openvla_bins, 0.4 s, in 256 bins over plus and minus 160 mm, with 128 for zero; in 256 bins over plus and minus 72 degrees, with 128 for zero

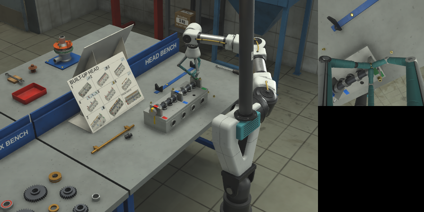R 189 -154 2559, 2 84 55, 99 7 -14, 4, tips 0 -7 165, 8 4 167, -8 5 167. Base. Camera 1388, -2 -84 -54

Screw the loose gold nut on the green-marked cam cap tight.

128 128 128 126 58 82 18 128 125 128 131 128 128 125 129 128 128 128 128
